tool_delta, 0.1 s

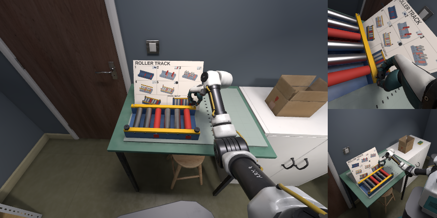R 173 537 590, 0 100 0, -68 0 74, 20, tips 15 29 124, 24 64 125, 7 65 125, -10 43 56, -22 41 51. Base. Camera 653, 0 71 71, 100 0 0

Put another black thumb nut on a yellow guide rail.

R501500505500500500486t501512497i499495498m500493497r500499500l501500500 B500500500
